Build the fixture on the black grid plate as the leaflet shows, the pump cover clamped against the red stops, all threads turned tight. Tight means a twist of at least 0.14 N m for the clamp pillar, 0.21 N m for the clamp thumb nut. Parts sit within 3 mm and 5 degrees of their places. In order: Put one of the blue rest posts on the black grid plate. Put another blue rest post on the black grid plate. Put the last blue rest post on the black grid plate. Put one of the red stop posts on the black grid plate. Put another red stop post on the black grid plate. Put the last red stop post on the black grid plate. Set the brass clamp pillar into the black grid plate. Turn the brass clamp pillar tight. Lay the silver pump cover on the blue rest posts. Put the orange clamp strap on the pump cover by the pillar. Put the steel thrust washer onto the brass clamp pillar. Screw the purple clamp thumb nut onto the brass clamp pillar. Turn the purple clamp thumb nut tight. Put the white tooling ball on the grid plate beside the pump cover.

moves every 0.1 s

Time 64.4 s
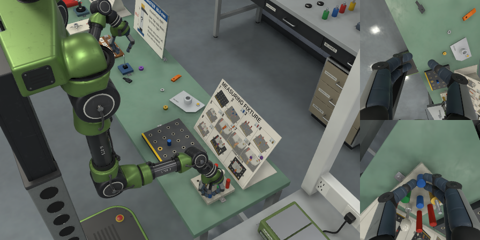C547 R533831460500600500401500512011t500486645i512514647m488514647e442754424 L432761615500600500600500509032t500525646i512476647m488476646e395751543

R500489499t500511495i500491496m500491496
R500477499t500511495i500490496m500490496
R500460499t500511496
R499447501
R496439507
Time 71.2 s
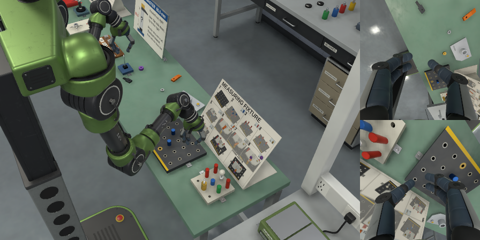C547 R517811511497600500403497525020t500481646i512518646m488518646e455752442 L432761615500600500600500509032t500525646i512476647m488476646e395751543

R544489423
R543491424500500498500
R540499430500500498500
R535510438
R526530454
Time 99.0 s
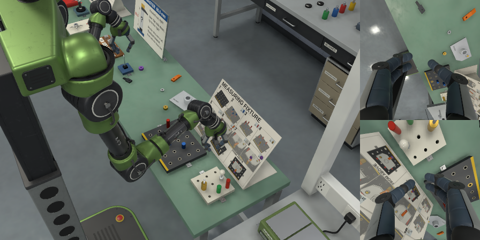C547 R537803500499600501400499494020t500481645i512518646m488518646e458752437 L432761615500600500600500509032t500525646i512476647m488476646e395751543

R541504426499504499500
R537515434499504499500
R528533450
R518550466
R509555482
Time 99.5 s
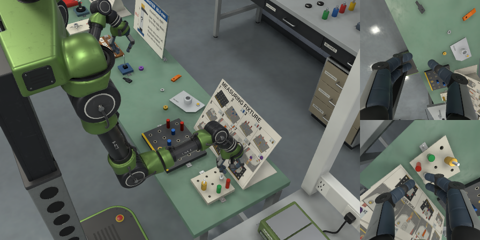C547 R552811473499600500400499499020t500481645i512518646m488518646e459752433 L432761615500600500600500509032t500525646i512476647m488476646e395751543

R503552491
R501541496
R499530498
R499517499
hold
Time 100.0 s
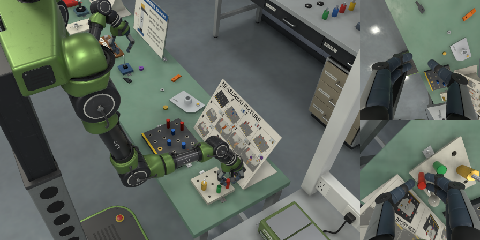C547 R554827471500600500400500499020t500481645i512518646m488518646e461752433 L432761615500600500600500509032t500525646i512476647m488476646e395751543

hold
hold
hold
R499500500
hold
hold
R500500500
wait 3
Rt500504500i500496500m500497500
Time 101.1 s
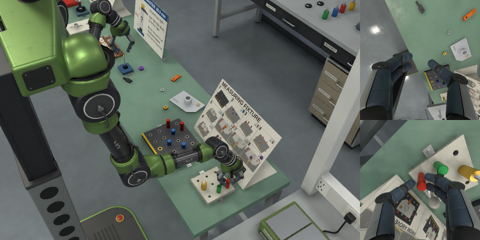C547 R554828472500600500400500499020t500481645i512518646m488518646e461752433 L432761615500600500600500509032t500525646i512476647m488476646e395751543

Ri500495500m500496500
R499499499t500504500
Rt500504500i500495500m500496500
Rt500504500i500495500m500496500
Rt500499500i500499500m500496500
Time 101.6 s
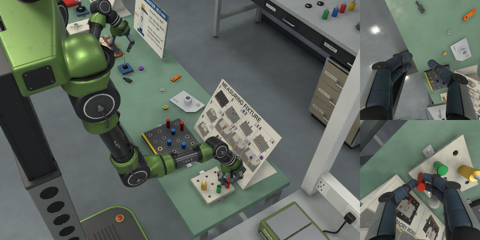C547 R553828472500600500400500499010t500486646i512513647m488514646e461752433 L432761615500600500600500509032t500525646i512476647m488476646e395751543

Rt500502499i500498499m500499500
Rt500508497i500494497m500496498
Rt500513495i500492497m500493497
Rt500509497i500494498m500494498
R500497499i500494498m500493497
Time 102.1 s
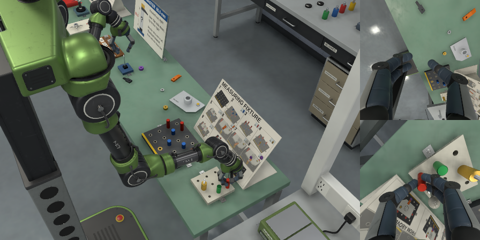C547 R553828472500600500400500499007t500488645i512511646m488513647e461752433 L432761615500600500600500509032t500525646i512476647m488476646e395751543

R500489499
R500479499
R499464500
R499451500
R496441504
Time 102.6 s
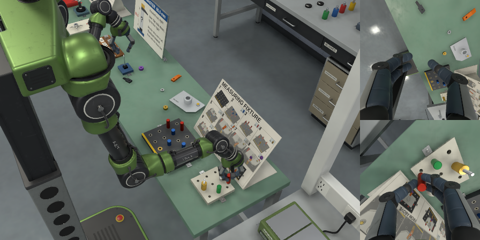C547 R554817472500600500400500499007t500488645i512511646m488513646e459752433 L432761615500600500600500509032t500525646i512476647m488476646e395751543

R493439510t500508496m500492497
R485452523t500509496i500493498m500491497
R477470537t500511495i500492497m500490496
R469490551
R463505561t500507497i500495498m500493497
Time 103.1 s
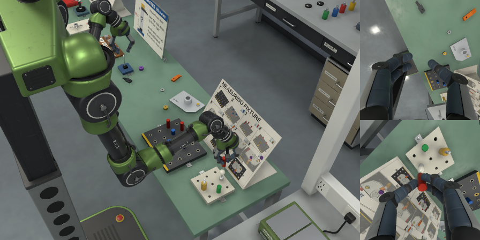C547 R546803484500600500400500499006t500488644i512510646m488513646e458752434 L432761615500600500600500509032t500525646i512476647m488476646e395751543

R459514567
R458518570
R457520571m500492497
R457520571t500508497i500494498m500491497
R457520571t500509496i500493497m500490496
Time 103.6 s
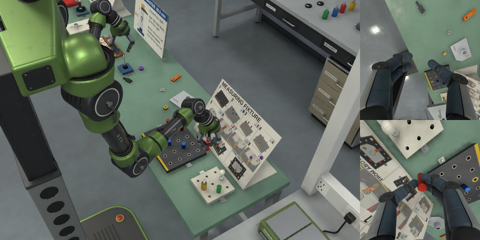C547 R532809508500600499400500499007t500488644i512510646m488513646e459751442 L432761615500600500600500509032t500525646i512476647m488476646e395751543

R458521568t500511496i500492497m500489496
R462523560
R469525549
R479524533
R487521519
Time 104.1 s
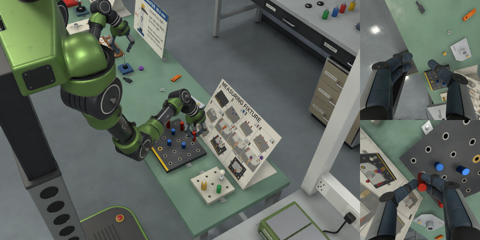C547 R518819531500600499400500499006t500489645i512510646m488513646e461747455 L432761615500600500600500509032t500525646i512476647m488476646e395751543

R494515508
Rt500508496i500493497m500491496
Rt500506498i500495498m500492497
R499500499
hold
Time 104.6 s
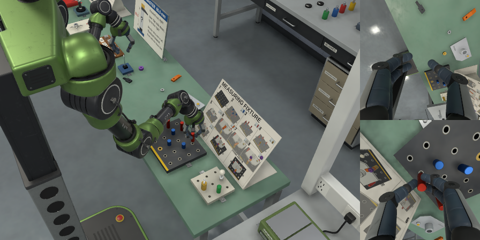C547 R517822533500600500400500499007t500488645i512510646m488513646e461746458 L432761615500600500600500509032t500525646i512476647m488476646e395751543

Rt500507497
hold
R500501499
R500503499
R500505499
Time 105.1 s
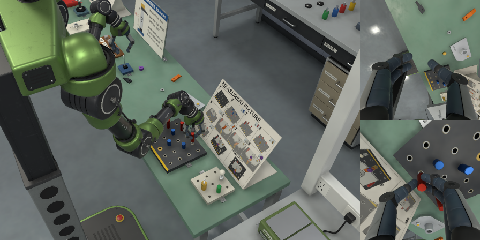C547 R517823533500600500400500499007t500488645i512510646m488513646e461746458 L432761615500600500600500509032t500525646i512476647m488476646e395751543

R499506499
R499506498
R499506498
R500506498
R500506499
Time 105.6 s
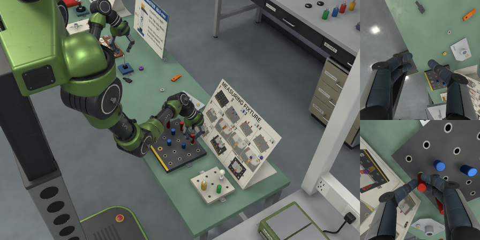C547 R517825533500600500400500499007t500488645i512510646m488513646e461746459 L432761615500600500600500509032t500525646i512476647m488476646e395751543

R500506499
R499506499
R499504499
hold
Rt500508497
Rt500509496i500494498m500490496
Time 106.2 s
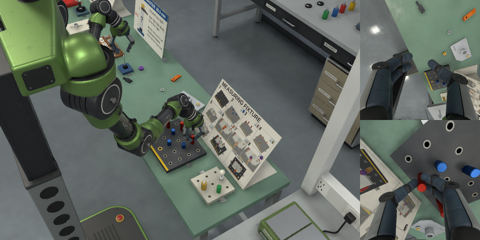C547 R517827533500600500400500499007t500488645i512510646m488513646e462746459 L432761615500600500600500509032t500525646i512476647m488476646e395751543

R500501498t500510496i500493498
Ri500493497m500489495
Rt500508497i500495498m500492497
Rt500503499i500498499m500497499
Rt500499500i500501500m500501500
Rt500498500i500502500m500502500
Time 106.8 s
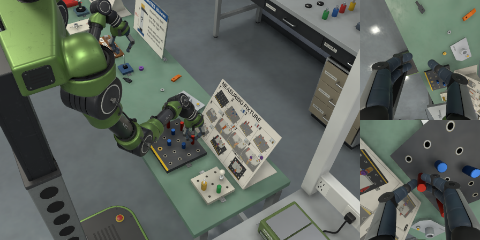C547 R517827533500600500400500499009t500487645i512511646m488514646e462746459 L432761615500600500600500509032t500525646i512476647m488476646e395751543

Rt500497500i500504500m500503500
Rt500496500i500505500m500504500
Rt500492500i500510500m500508500
Rm500505500
Ri500505501
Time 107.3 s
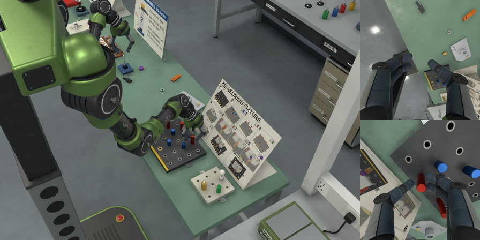C547 R517828533500600500400500499024t500479645i512520646m488521646e462746459 L432761615500600500600500509032t500525646i512476647m488476646e395751543

hold
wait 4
R499497499 L499497498
R499491499e501491501 L499491498e500492501
R499484499e501484501 L500483499e500484501
R500480499e501478501 L500479499e500479500
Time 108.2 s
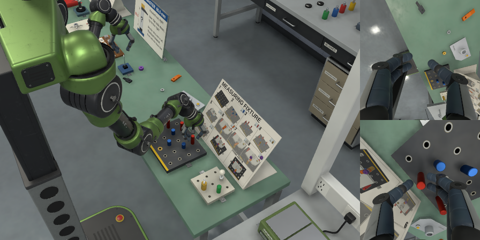C547 R517825533500600500400500499027t500477645i512521647m488521646e462744459 L432758615500600500600500509032t500525646i512476647m488476646e395749543

R500483498e501482502 L500483499e500482500
hold
hold
hold
hold
R500489493
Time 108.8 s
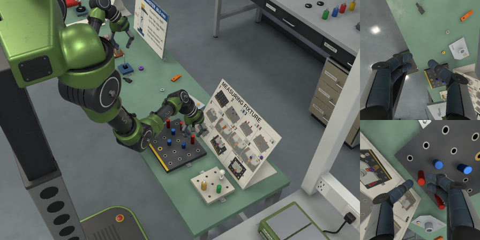C547 R517822533500600500400500499027t500477645i512521647m488521646e462740459 L432755615500600500600500509032t500525646i512476647m488476646e395745543

R502480484
R505474465
R508473447
R511475429
R512475420
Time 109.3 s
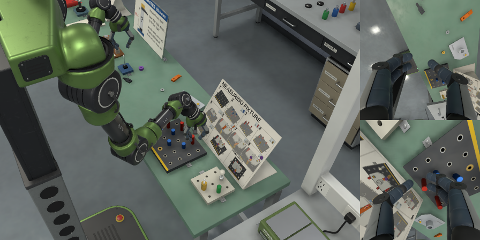C547 R519814520500600500400500499027t500477645i512521647m488521646e457744446 L432755615500600500600500509032t500525646i512476647m488476646e395745543

R513475414500500501500
R513475413
R513475413
R513478415
R511490424
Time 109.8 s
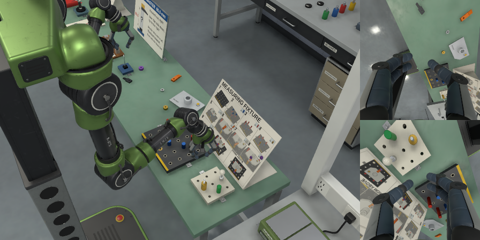C547 R525804488499600501400499499027t500477645i512521647m488521646e446748427 L432755615500600500600500509032t500525646i512476647m488476646e395745543

R509507437
R506532456
R504552473
R502560486
R500557494
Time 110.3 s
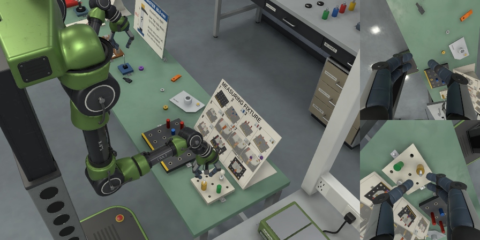C547 R528816471499600500400499499027t500477645i512521647m488521646e440748422 L432755615500600500600500509032t500525646i512476647m488476646e395745543

R499545497
R499532499 L499499498
R499519499
hold
hold
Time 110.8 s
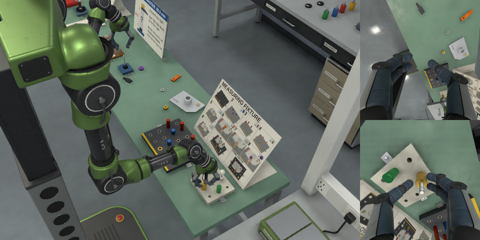C547 R528828470499600500400499499027t500477645i512521647m488521646e442748423 L432755615500600500600500509032t500525646i512476647m488476646e395745543

hold
hold
hold
Rt500504501i500494500m500496501
hold
Rt500504500i500494499m500496500 L499499499
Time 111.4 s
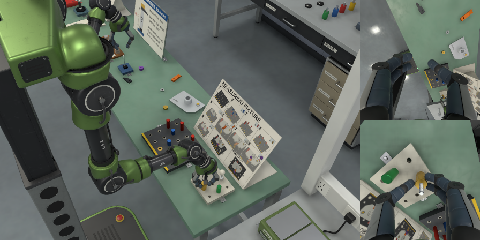C547 R528829470499600500400499499020t500481646i512518647m488518647e442748423 L432755615500600500600500509032t500525646i512476647m488476646e395745543

Rt500506500i500499500m500494500
Rm500494500
Rt500500499m500495500
Rt500504498i500495498m500497498
Rt500510496i500490497m500493497
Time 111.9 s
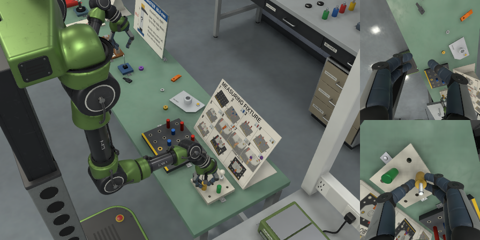C547 R528829470499600500400499499016t500483645i512517647m488514647e442748423 L432755615500600500600500509032t500525646i512476647m488476646e395745543

Rt500513495i500489496m500492496
Ri500491497
R499494499t500511496m500492497
R499484499i500491497
R498475501m500491497
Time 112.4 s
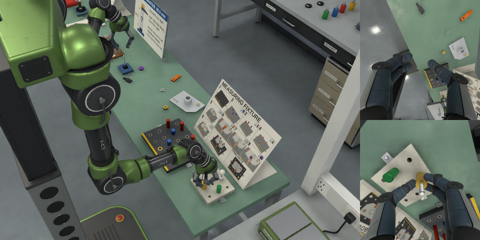C547 R528827470499600500400499499013t500485645i512516647m488514646e442748423 L432755615500600500600500509032t500525646i512476647m488476646e395745543

R495470505500498500500
R488473513500494500500t500512495i500489496m500490496
R478482523500488500500t500513495i500488496m500489496
R468491535500483500500t500515494i500487495m500488495
R459498544500478500500
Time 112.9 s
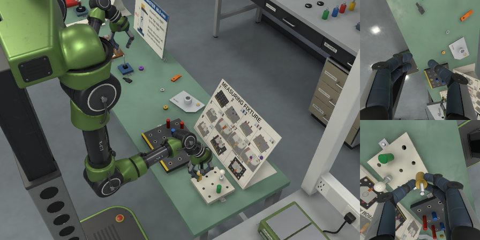C547 R521819478500600500401500487013t500485645i512516647m488514646e439748421 L432755615500600500600500509032t500525646i512476647m488476646e395745543

R454501551501475500500t500514494
R450503554501474500500
R449504555501473501500
R449504556501473501500
R449504556501473501500
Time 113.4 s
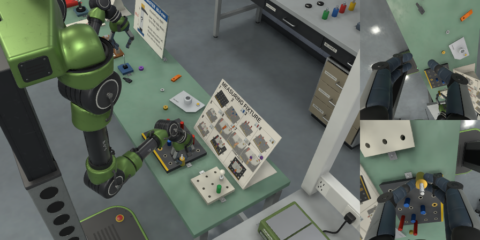C547 R502820499500600499411500454013t500485645i512516647m488514646e440748419 L432755615500600500600500509032t500525646i512476647m488476646e395745543

R449503556501473501500
R450504554501474501500
R451504553501476501500
R456505547501479500500
R463505539500482500500
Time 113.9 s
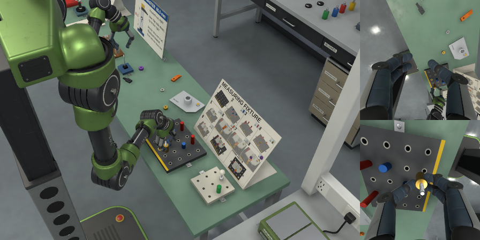C547 R484822519500600500431500428013t500485645i512516647m488514646e444748425 L432755615500600500600500509032t500525646i512476647m488476646e395745543

R473506529500486501500
R482507519501489501500
R490507510
R495504504
hold
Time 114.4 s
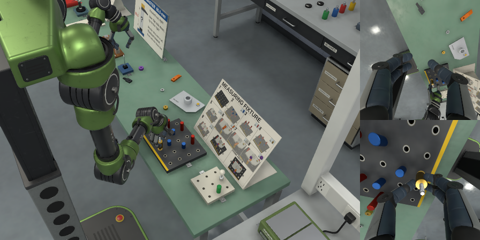C547 R478825525500600500440500420013t500485645i512516647m488514646e446748430 L432755615500600500600500509032t500525646i512476647m488476646e395745543

hold
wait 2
R499500499498500500500
R499501500497500500500
R499502500
R499503499
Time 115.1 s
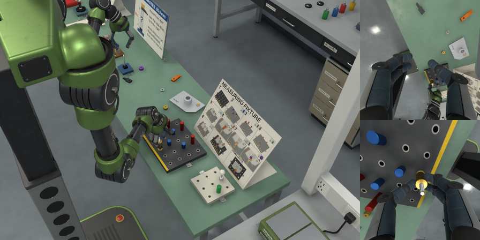C547 R478826525499600497440498420013t500485645i512516647m488514646e446747432 L432755615500600500600500509032t500525646i512476647m488476646e395745543

R499503499
R500503499
R500502499
hold
hold
hold
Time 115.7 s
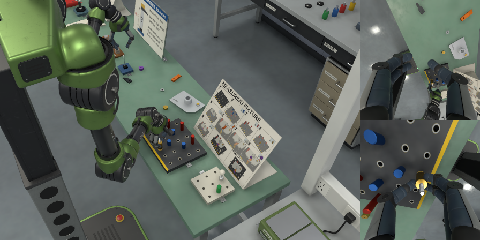C547 R478827525499600497440497420012t500485645i512516647m488514646e446747432 L432755615500600500600500509032t500525646i512476647m488476646e395745543

R500500499501506500500
R500500499503515500500
R500500498503532499500
R500500498502549499500
R500500498501562499500
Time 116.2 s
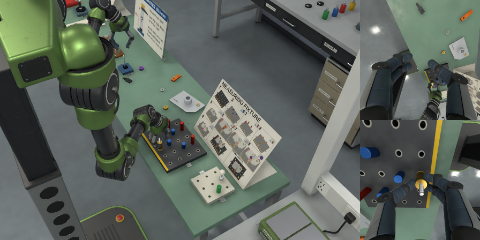C547 R478827525499600499421499438012t500485645i512515646m488514646e446747434 L432755615500600500600500509032t500525646i512476647m488476646e395745543

R500500498500569499500
R500500498500572499500
R500500498500573499500
R500499498499573499500
R499499498499573499500
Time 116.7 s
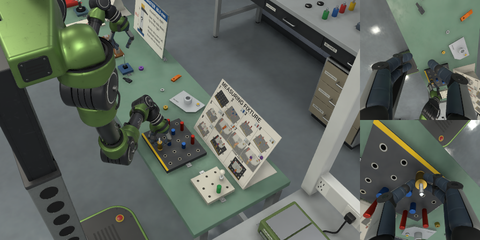C547 R478827525499600501406498535012t500485645i512515646m488513646e448745448 L432755615500600500600500509032t500525646i512476647m488476646e395745543

R499499498499573499500
R499499498499574500500
R499499498499574500500
R499499499499573501500
R499499499499573501500
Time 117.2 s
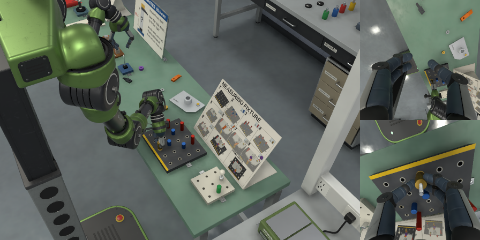C547 R478827524501600502467498594012t500485645i512515646m488513646e453740462 L432755615500600500600500509032t500525646i512476647m488476646e395745543

R498499499499573501500
R498499499499573501500
R498499500499573501500
R499499500500574501500
R499499500500574501500
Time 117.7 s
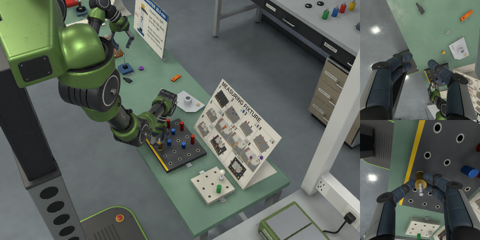C547 R477827524502600500566499575012t500484645i512514646m488513646e459738464 L432755615500600500600500509032t500525646i512476647m488476646e395745543

R499499500501574501500
R499499501501574502500
R499499501501574502500
R499499501501574501500
R500499501501574501500
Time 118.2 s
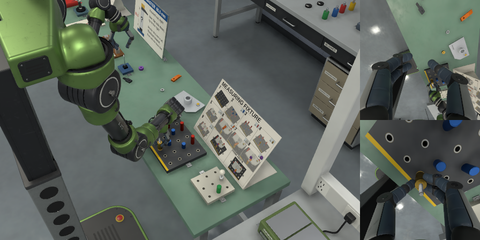C547 R477827525502600499599498488012t500484645i512514646m488513646e458743452 L432755615500600500600500509032t500525646i512476647m488476646e395745543

R500499501501574501500
R500499501502573501500
R500499501502573500500
R501499500502573500500
R501499500502571500500
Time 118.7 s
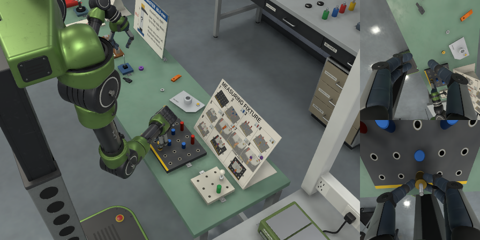C547 R477827525500600498546498411012t500484645i512514646m488513646e450747437 L432755615500600500600500509032t500525646i512476647m488476646e395745543

R501499500502556500500
R500499500502537500500
R500499500502521499500
R500499500501513499500
R500499500500510499500
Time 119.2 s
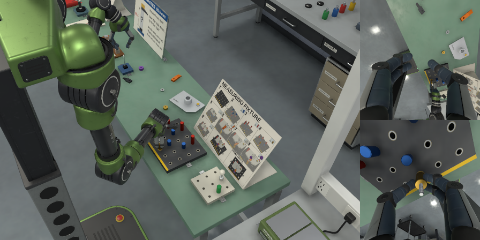C547 R477827525500600499503499400012t500485645i512515646m488513646e447748431 L432755615500600500600500509032t500525646i512476647m488476646e395745543

R500499500500509500500
hold
R500499499500504500500
hold
hold
